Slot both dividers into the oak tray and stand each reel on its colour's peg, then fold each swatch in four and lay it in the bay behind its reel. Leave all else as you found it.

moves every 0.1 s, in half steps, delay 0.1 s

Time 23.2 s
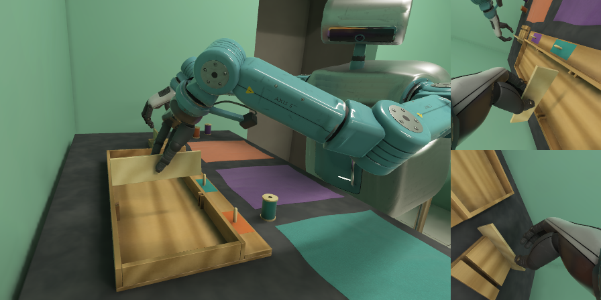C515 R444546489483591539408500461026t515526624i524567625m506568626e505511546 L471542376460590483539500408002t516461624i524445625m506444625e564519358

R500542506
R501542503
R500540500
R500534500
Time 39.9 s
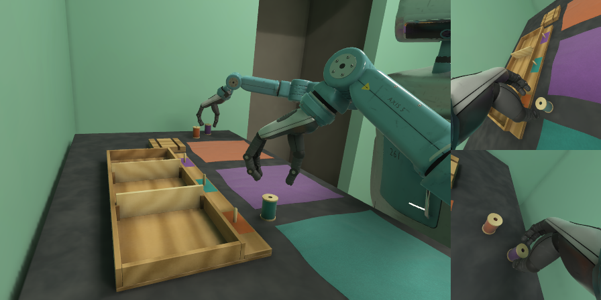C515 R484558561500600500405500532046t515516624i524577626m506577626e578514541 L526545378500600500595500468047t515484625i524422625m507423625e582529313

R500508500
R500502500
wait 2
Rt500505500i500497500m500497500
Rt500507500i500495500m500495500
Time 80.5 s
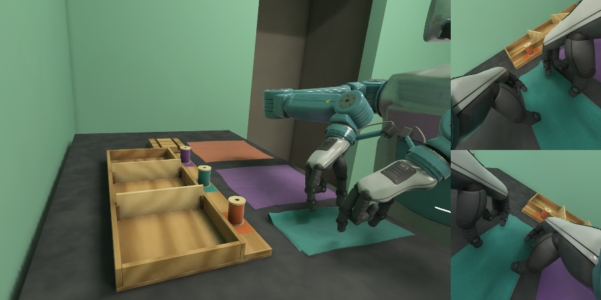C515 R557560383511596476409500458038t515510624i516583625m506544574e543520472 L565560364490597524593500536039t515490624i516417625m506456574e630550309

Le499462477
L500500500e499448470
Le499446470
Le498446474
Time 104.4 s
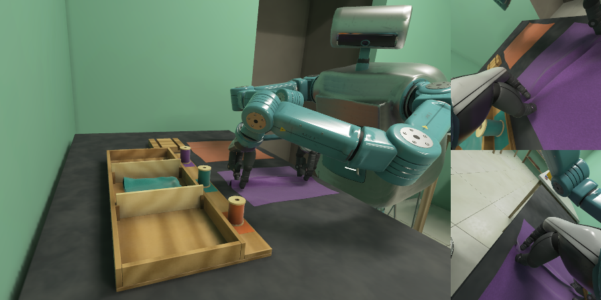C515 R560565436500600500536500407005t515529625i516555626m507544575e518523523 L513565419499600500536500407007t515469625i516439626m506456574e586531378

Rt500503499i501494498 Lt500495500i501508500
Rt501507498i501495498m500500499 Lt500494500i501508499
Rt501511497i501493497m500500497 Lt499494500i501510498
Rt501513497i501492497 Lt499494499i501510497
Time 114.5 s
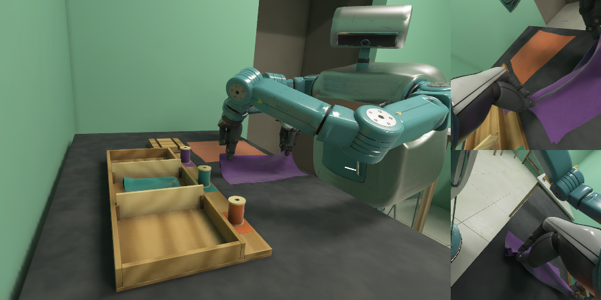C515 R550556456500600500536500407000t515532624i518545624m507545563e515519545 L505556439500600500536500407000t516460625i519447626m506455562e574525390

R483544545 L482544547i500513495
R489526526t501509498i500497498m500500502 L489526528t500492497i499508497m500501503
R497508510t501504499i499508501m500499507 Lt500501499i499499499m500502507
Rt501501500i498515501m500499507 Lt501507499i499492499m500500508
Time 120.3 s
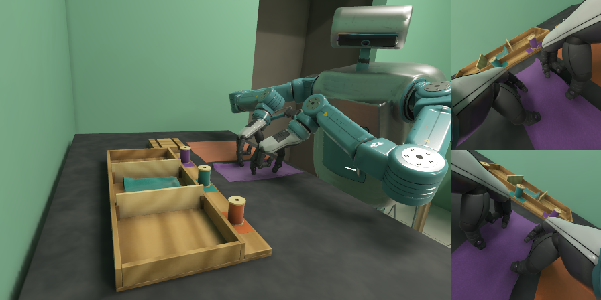C515 R524565459513596475412500453036t515511625i515580626m507544574e518529552 L532565442489596526591500541035t515489624i515420625m507457574e592540377

Ri500495500 Li500505500
Rt499500500i500495500 Lt500500501i500505500
Ri500494500 Li500505500
Ri500494500 Li500505500
Rt500501500i500494500 Li500505500
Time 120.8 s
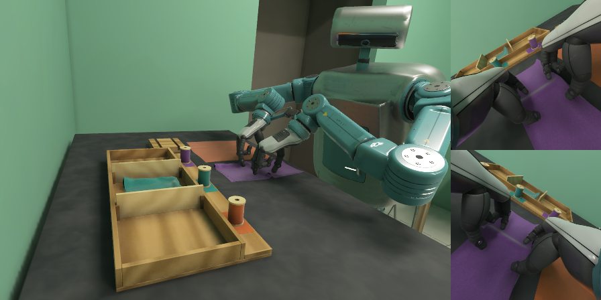C515 R524565459513596475412499453033t515510625i515575626m507544574e518529552 L532565442489596526591500541032t515488625i515426625m507457574e592540377

Ri500493500 Li500505500
Ri500493500 Li500505500
Ri500492499 Li500506500
R502508501i500491499 Li500506500
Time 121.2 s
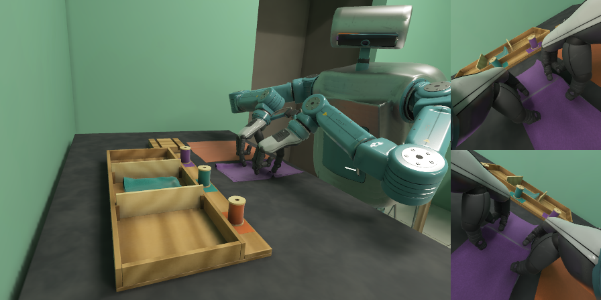C515 R524565459512596475412499453031t515510625i515570626m507544574e518529552 L532565442489596526591500541029t515488625i515431626m507457574e592540377

Li500506500
Ri501494500 Li501506500
Ri501495500 Li501507500
Ri501494500 Lt500500499i501507499
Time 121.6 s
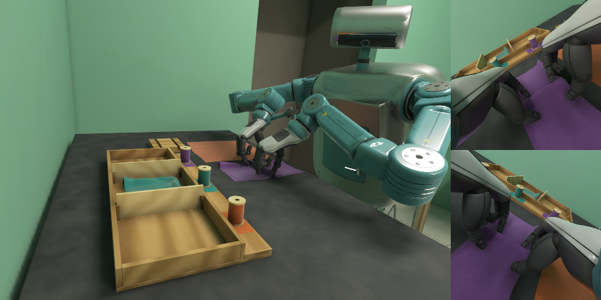C515 R524565459512596475412499453027t516511624i515562626m507544574e518529552 L532565442488596526591500541027t515488625i515437626m507457574e592540377

Ri500494500 Li501507499
Ri500494500 Li501506500
Ri501493499 Li500505500
Ri501492498 Li500505499
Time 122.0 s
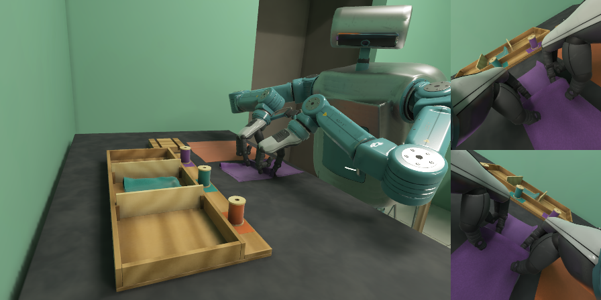C515 R524565459512596475412499453024t516511624i516557627m507544574e518529552 L532565442488596525591500541023t515489624i517444626m507457574e592540377

Ri501492498 Li501506498
hold
hold
Rt499507500 Li500501500
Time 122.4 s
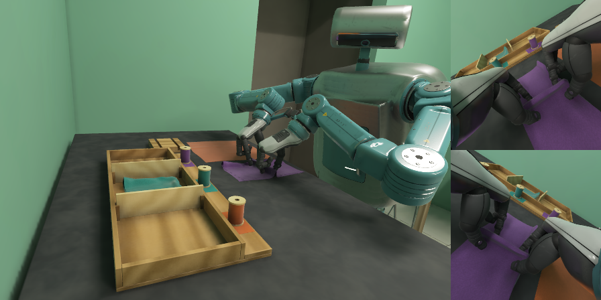C515 R524565459513596475412500453019t516512624i517549625m507544574e518529552 L532565442488596525591500541020t516488624i517451624m507457574e592540377

Rt500513499i501494498m500500498
Rt500517498i502490496m500500497
Rt500517498i502491496m500500497 Li500501500
Rt499512498i501494497m500500497
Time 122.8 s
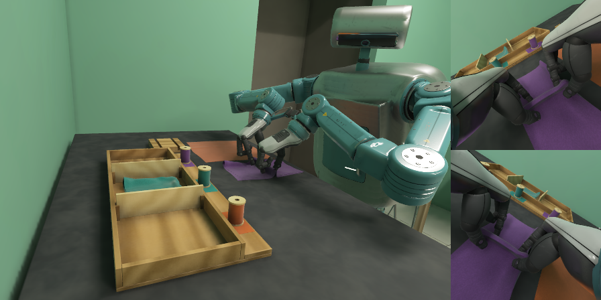C515 R525565459513596476412500453008t516520624i518543623m507544572e518529552 L532565442489596526591500541019t516488624i517451624m507457574e592540377

Rt499509499m500500497
Rm500500497 Lt500494500i500498500
Rm500500497 Lt500489500i500502499m500500499
Rm500500497 Lt500486499i501506498m500500497
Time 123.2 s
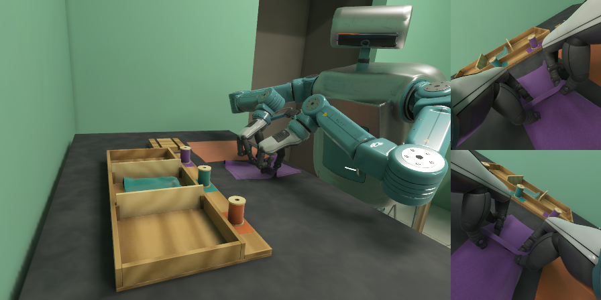C515 R525565459513596475412500453001t516526624i519540622m507544569e518529552 L532565442489596526591500541019t516488624i517452624m507457574e592540377

Rm500500497 Lt500485499i501508497
Rm500500497 Lt500487499i501507498m500500497
L499506497i501505498m500500497
Rm500501498 Lt499492499m500500497
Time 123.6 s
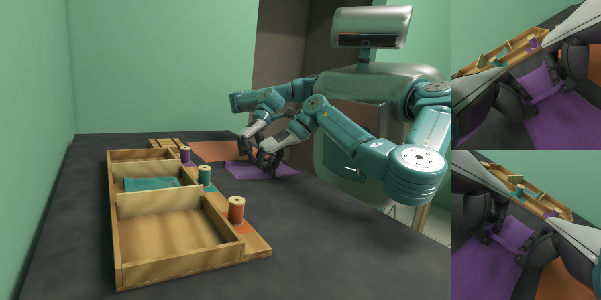C515 R525565459513596475412500453001t516526624i518541622m507544565e518529552 L533565443489596526591500541004t517476624i518459622m507457571e592540377

Lt499490498i501504498m500500497
Lm500500497
Lm500500497
R498500499 L499500497t499490498m500500497
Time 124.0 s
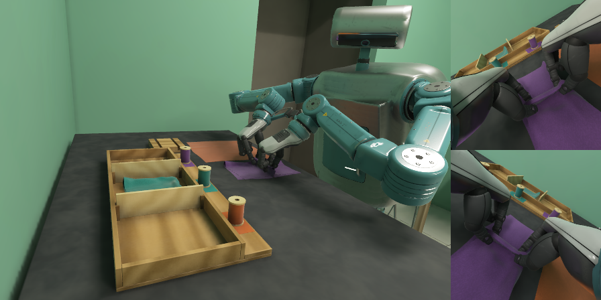C515 R525565459513596475412500453002t516526624i518541622m507545563e518529552 L533565443489596526591500541001t517474624i519459622m507457567e592540377

R498492499e496488499 L499492497m500500497
R498478499 L498476499m500499498
R500462500t500504499i500499499 L499462502t499494499i499502499
R502452501t500501500i500501501m500500501 L500452500t499497500i499500500m500499500
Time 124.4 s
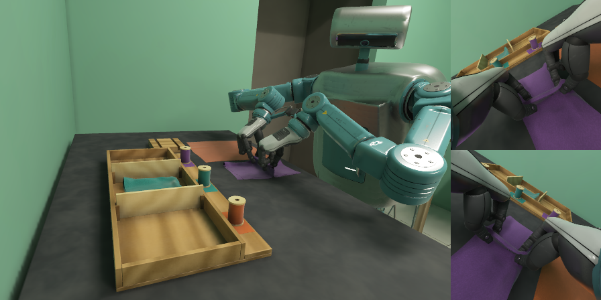C515 R524563459513596475412500453001t516527624i518541622m507545563e517527552 L532563442489596525591500541000t516472624i519458622m507456564e591539377

R500448500m500499502 L500450500m500500502e484468499
R500466500m500499503 L500466500
Rt500503500 Lm500500502
Lm500500502
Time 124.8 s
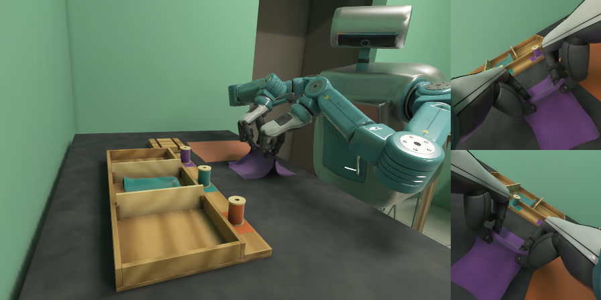C515 R524554459512596475412499453001t516527624i518543623m507544565e516522551 L532554442488596525591500541001t516472624i518456623m507456565e588534377

Rm500500501
hold
hold
R500468500 L500466500
R500432500 L500432500
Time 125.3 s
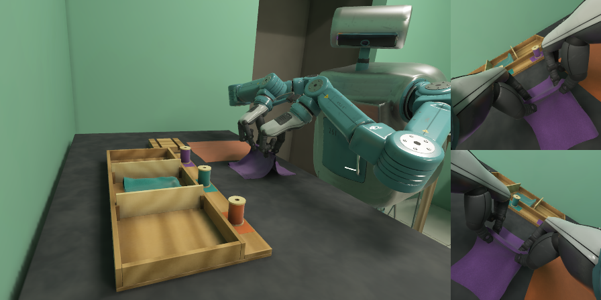C515 R524554459512596476412500453001t516528624i518543623m507544566e516522551 L532554442488596525591500541001t516472624i518456623m507456567e588534377

R500408500e493444489 L502410501e476420496
R498404499e494438487 L498404499e482392490
R483404494 L483404494499500502500e490392492
R466412489499500504500 L464414488499500504500e496412499
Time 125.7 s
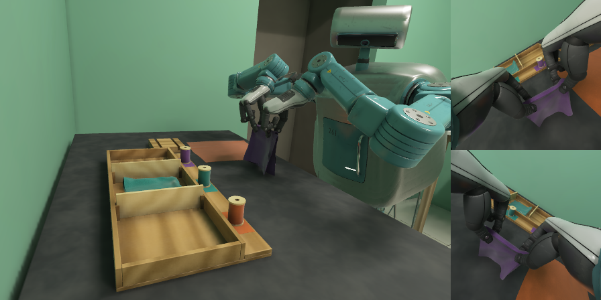C515 R524536459512596475412499453001t516528624i518543623m507544567e515512548 L532536442488596525591501541001t516472624i518456623m507456567e584518377

R437438481495502509500 L435438479496502507500e497446503
R412466473493504515500 L412464473494504513500
R399488469492504516500t500503499i500498499 L397486468492504516500t500497499
R395496468492502516500t500504499i500497499 L393496467494502519500t500496499i500503499m500500499
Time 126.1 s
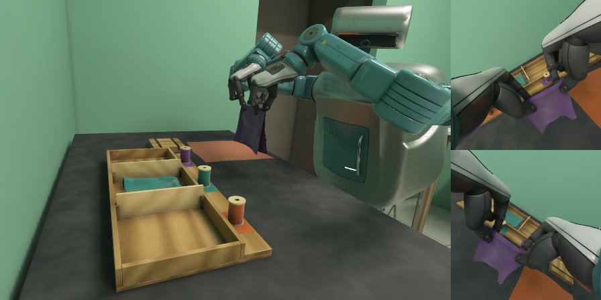C515 R511522455506596473411493454001t516528624i518543623m507544567e515505546 L519522438484596522592506539001t516472624i518456623m507456567e582506377

R394498469492502516500t500505499i501496499m500500499 L394498465494502519500t500495499i500504498m500500498
R397498468492504516500t500506499i501495498m500501498e499506483 L395500468492502516500t500494499i501505498
R397500468492504516500t500507498i501494497m500500497e500504481 L393500467492502516500t500493498i501506497m500499498
R395498468492502516500t500508498m500501498e501506473 L393500467492502518500t500492498i501507497m500499498
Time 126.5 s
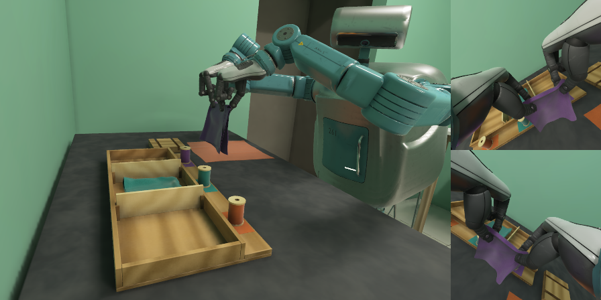C515 R489521448495595468412481457001t516528624i519542623m507544566e514507543 L496521431473595518591519537000t516471624i518456623m507456565e579507381

R395500468492502518500i501494497m500500498e500508466 L394500465492502518500
R397500468492504518500e502506461 L395500466492504516500
R402500470491504516500e504504457 L402500470494504517500m500500499
R416498474493502515500 L416500474495502515500
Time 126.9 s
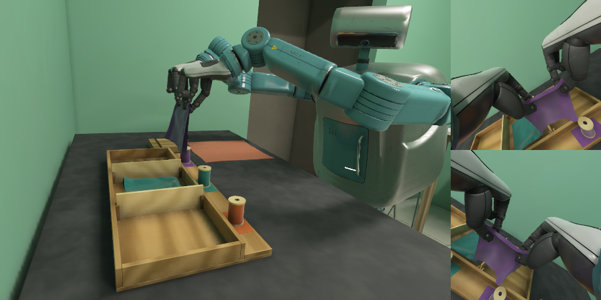C515 R466520441484592464414469459000t516529624i518543623m507545563e515507535 L473520424463592514589531534001t516471624i518457623m507455563e573507390

R450500486 L449502483495500509500
R483502494
Rt500506499i500495498 L498502499499500504500t500493499i501505498
R500502500t500503499i500498499 Lt500497499i500502499
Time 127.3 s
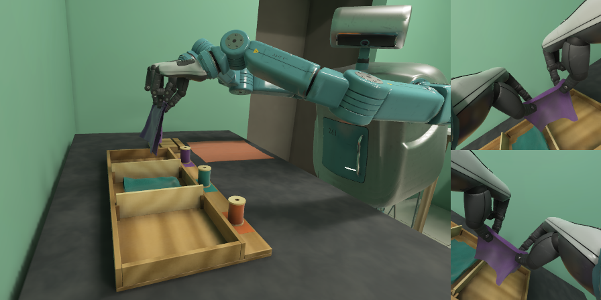C515 R454520438479590461416463461000t516529624i518543623m507545563e515507529 L461520420458590512587537532001t516471624i518457623m507455563e569506397

Rt500501500i500499500m500500502 Lt500498499i500501499m500501502
Rm500500503 Lm500501503
Rt500503499
Rm500500502 L500500500m500500502
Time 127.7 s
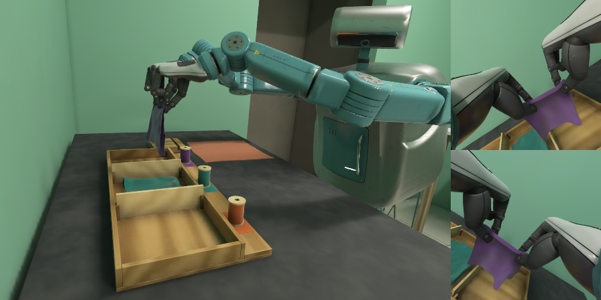C515 R454520438478590461416462461001t516527624i518542622m507545564e515508529 L461520420457589512587538532001t516473624i518458622m507456564e569507396

R500500500 B505497500
Lm500500501 B516489501
B529481502
B538475503
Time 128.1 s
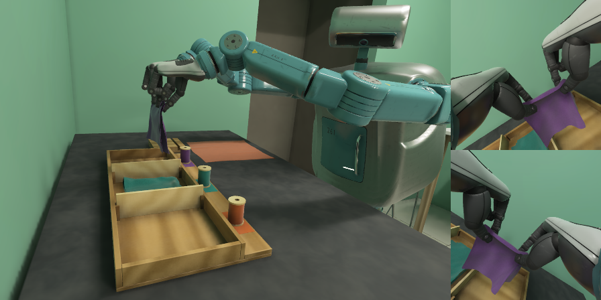C515 R451520438478589461416462461001t516527624i518542623m507545566e512508530 L458520421456589512587538532001t516473624i518458622m507456566e565507397

B539473503
B534476503
B524484502
B511493501
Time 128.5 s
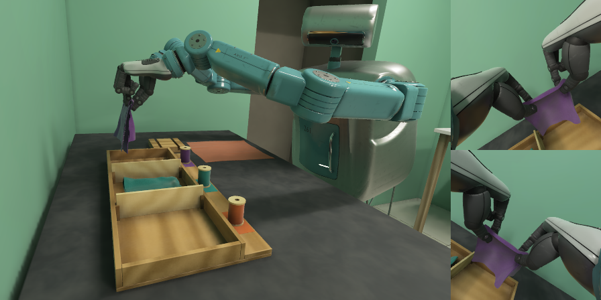C515 R431521440479590461416463460001t516527624i518542623m507545566e492508533 L438521423457589511587538533001t516473624i518458622m507456566e547507400

hold
hold
hold
hold
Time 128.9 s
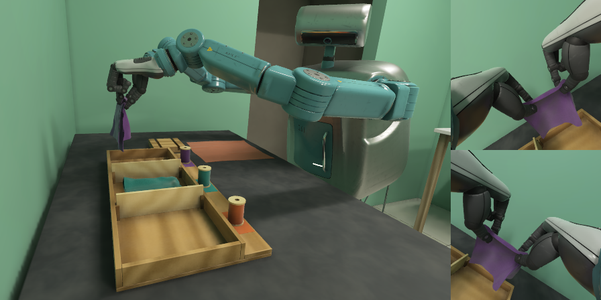C515 R429520440478589461416462460001t516527624i518542623m507545566e489508533 L436520423456589511586538533001t516473624i518458622m507456566e544507401

hold
hold
hold
hold
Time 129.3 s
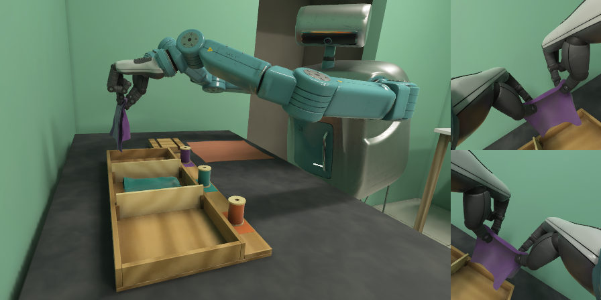C515 R429520440478590461416462460001t516527624i518542623m507545566e489508533 L436520423457589511587538533001t516473624i518458622m507456566e544507401

hold
hold
hold
hold
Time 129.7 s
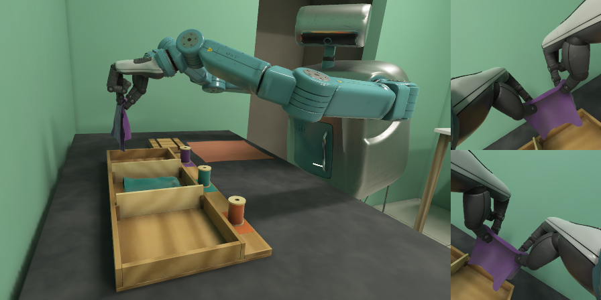C515 R429520440478590461416462460001t516527624i518542623m507545566e489508533 L436520423457589511587538533001t516473624i518458622m507456566e544507401

hold
hold
R482524492 L482522492
R465548486 L463546484
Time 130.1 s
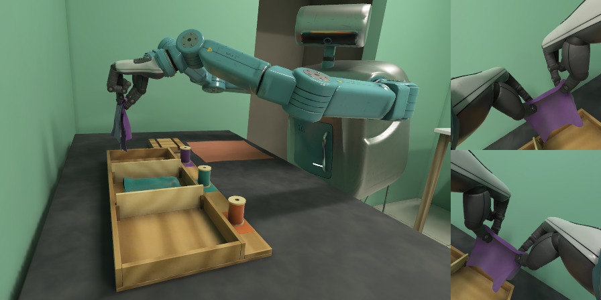C515 R429520440478590461416462460001t516527624i518542623m507545566e489508533 L436520423457589511587538533001t516473624i518458622m507456566e544507401

R465564486i500499500 L463564484t500495499
R478564491 L478566491t500494499i500501500
R500564500500502500500 L500564500501500498500t500493499i500502499m500500499
R518560508501502496500i500499500 L517560506501500496500t500496499i500499500
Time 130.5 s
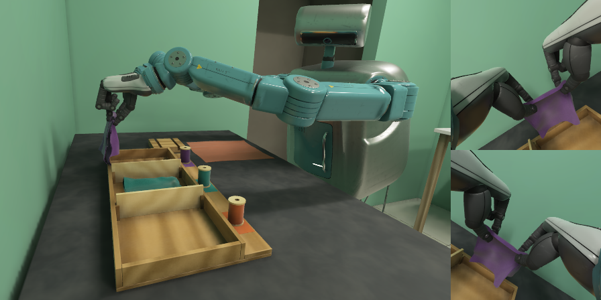C515 R422532438479590461416463460001t516527624i518543623m507545566e490513528 L429532421457589512587538533001t516473624i518458622m507456566e541512406

R533552515502500494500 L534554513502500494500i500501500
R542546518503500490500e496520539 L544546519503500490500m500500501e520526464
R548542522504500489500 L548542520506500489500t500497500e521520467
R548540522506500489500t500504499i500499499 L548542520506500487500t500496500i501504499e519520473
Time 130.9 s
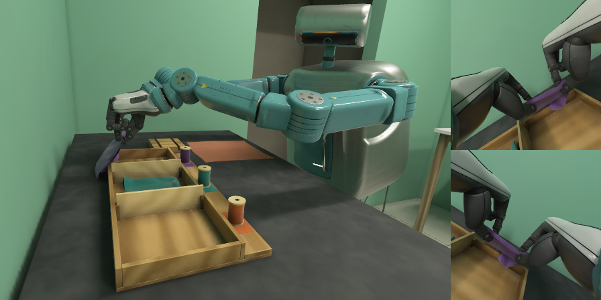C515 R429544440482591462414467460001t516527624i518543623m507545566e489519534 L436544423461591513588533533000t516471624i518456623m507456566e545519400

R548542520506500487500t500503500 L548542520506500487500t500495499i501505498m500500499e518522477
R548542520506498487500 L548542520504500487500t500494499m500500497e518522478
R548540520506498487500 L548542520504500487500t500492498i501506497e517520480
R548540522504500487500i500501500 L548540522506500489500t500491498i501507497m500499498
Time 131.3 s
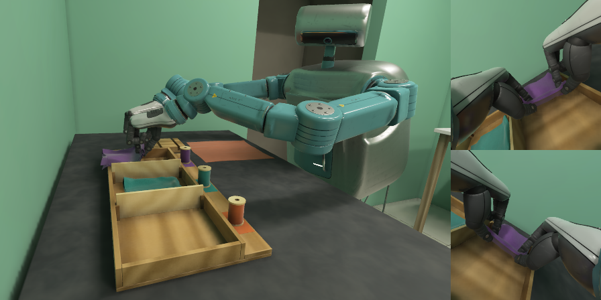C515 R440553445490593466412476459001t516526624i518541622m507545566e489523541 L446553428469594517591524535000t516472624i518457623m507456565e549524395

R546540519504500489500 L546538519506500489500t500495498i500504498
R541536518506500489500 L541536518504500489500t500496499i500503499
R526522511 L524522510502500492500t500498499i500501499m500500501
R509508505 L509508505m500501502
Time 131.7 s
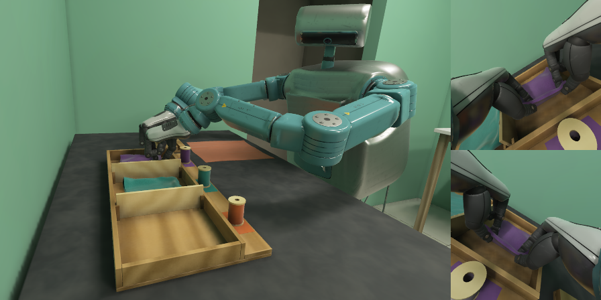C515 R450561449498595469410484458001t515526624i518541622m507545566e490527546 L457561432476595520592516536001t516472624i518457623m507455563e552528391

hold
Lm500501502
hold
hold
Lm500500501
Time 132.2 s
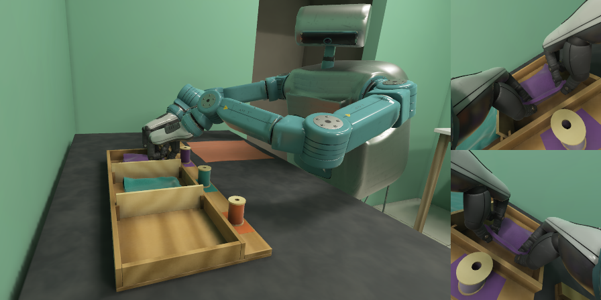C515 R451562450499595470410486458001t515526624i519541622m507545566e490528547 L458562433477595520592514536001t516473624i518458622m507456566e553529391

R501498498
L502500501
hold
L500500500
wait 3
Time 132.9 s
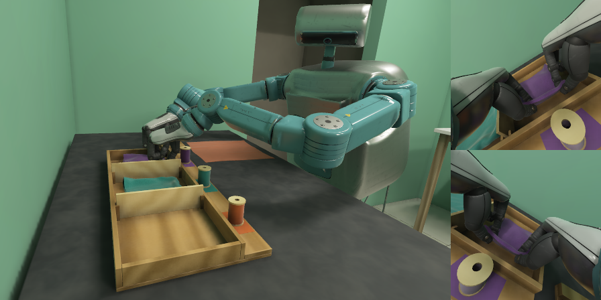C515 R451562450499595470410486458001t515526624i519541622m507545566e490528546 L458562433477595520592514536001t516473624i518458622m507456567e553529391

hold
Ri499503501m500499501 Li500498501
Ri498510503m500499504 Lt500496500i499491503m500500503
Rt500504500i497522505m500500506 Li497480504m500500506
Ri497521504m499500506 Li497480503m500500506
Ri497519502 Li497482502m500500504
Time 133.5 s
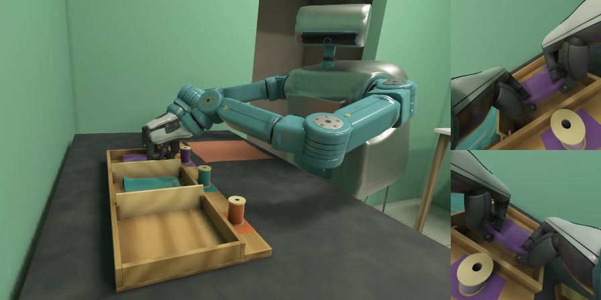C515 R451562450499595470410486458003t516529624i517552626m507544571e490528546 L458562433477595520592515536003t516470624i517448626m507456571e553529391

Ri499511500m500500502 Li499491499
Li500498499
Ri500500499
hold
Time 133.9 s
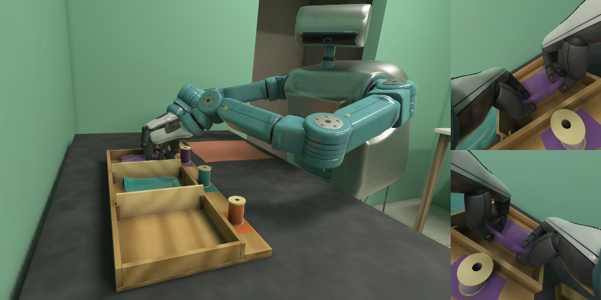C515 R451562450499595470410486458009t515530624i515564626m506544574e490528546 L458562433477595520592515536008t516469624i515436626m507456574e553529391

hold
R504492501 L504492501
R509474505 L511474504
R513450506 L515450507
R515426505 L516426508
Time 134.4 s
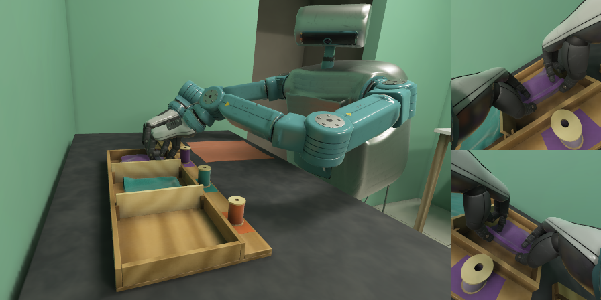C515 R452559451499595470410486458008t515530624i515563626m506544574e490527547 L459559433477595520592515536008t516469624i515437626m507456574e553528391

R516420509500496500500t500496500i500504499e493458508 L519418513500504500500t500505501i500495500e496454492
R514432515502490501500t500490500i500510499e494460517 L524430523498512499500t500511501i500490500
R510454520503482503500t500487500i500514500 L529452535494520498500t500514500i500487500
R508480521505472504500i500510500 L532480544492528498500
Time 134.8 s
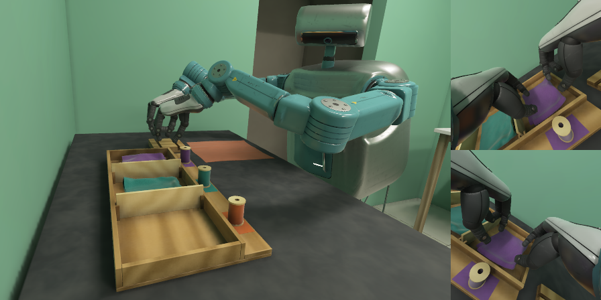C515 R455543453499595470413485454017t515524624i515570625m506544574e488519549 L464543437478595520594515530018t516476625i515430626m507456574e552520389

R506496521507466504500 L534498551492534498500
R504502520507466504500 L537506554492536498500
R503504524505466504500 L537506554494536500500
R505504525505466504500 L537506554494536500500
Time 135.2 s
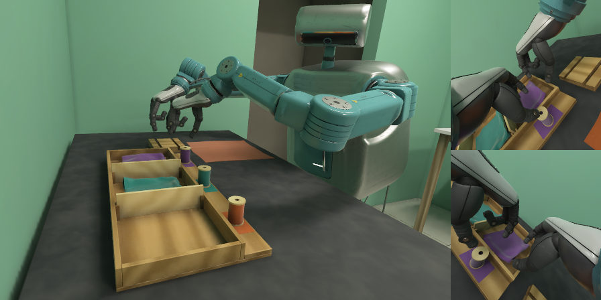C515 R457542458503597475427485433028t515517624i515577625m506544574e489518555 L472542448484597519599515505029t516484624i515423626m507456574e552519388

R505504525505466504500 L535506554492536498500
R505506525506466506500 L535506554492536498500e494492506
R505506525506464506500 L536504556492536499500
R505504525507464504500 L537504554492536499500
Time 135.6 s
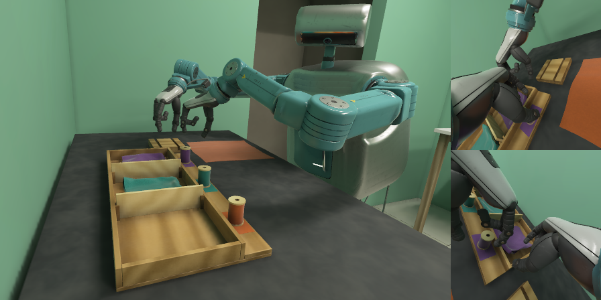C515 R458543463504598480447485416028t515517624i515577625m506544574e489518560 L480544460489598517597514478030t516484624i515423626m507456574e552519389

R505504523507466504500 L537504554494536500500
R505506523507466504500 L537504554494536498500
R507506523507466504500 L537506554492536498500
R506506525506466506500 L535506554492536499500
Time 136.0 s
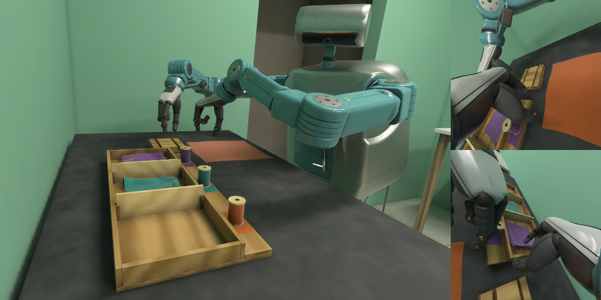C515 R459544469505599486471488405028t515517624i515577625m506544574e490519562 L488545471494599514587512452030t516484624i515423626m507456574e550519392

R505506525504466506500e501496504 L536504556492536499500
R505506525505466504500 L536504556492534499500
R505504525507466504500 L537506554492534498500
R507504523507466504500 L537506554492536498500
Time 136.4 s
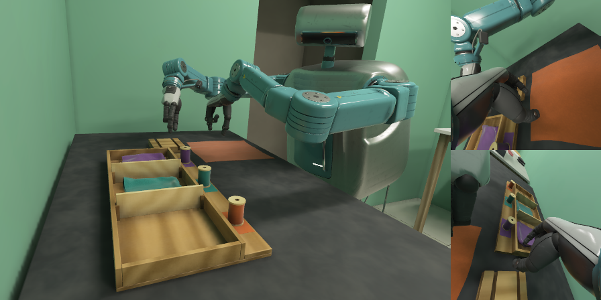C515 R460546474504600491496491400028t515517624i515577625m506544574e490518563 L496546483497600508571508430030t516484624i515423626m507456574e546518398

R507506523507466504500 L535506554494536500500e481490534
R505506525506466506500 L537506554494536500500
R505504523506466506500 L537504554492534499500
R505504523507468504500 L536504552492534499500
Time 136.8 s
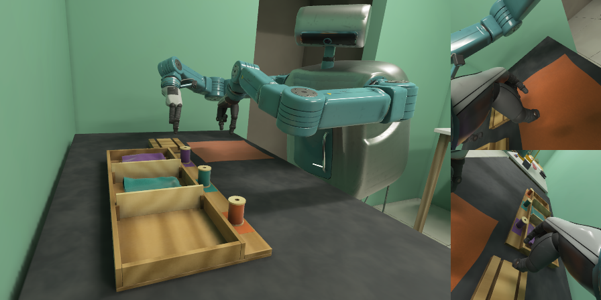C515 R461547480501600496522496403028t515517624i515577625m506544574e490519561 L504547495499600503550503414030t516484624i515423626m507456574e542517405

R505504516505474504500 L527504540494526498500
R502502507 L512502521498512499500
R501500503502496501500 L503500505500504500500
hold
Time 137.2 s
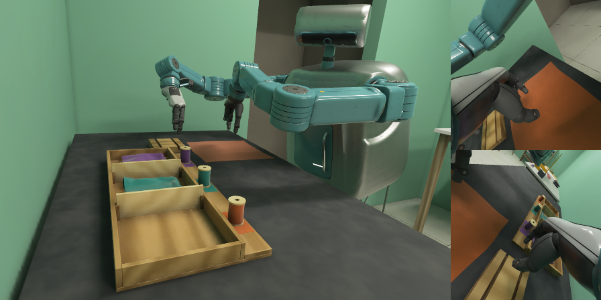C515 R462547483499600499536499407028t515517624i515577625m506544574e489518560 L509548501499600499537500407030t516484624i515423626m507456574e539516412

hold
B496500500
B484500499
B470501498
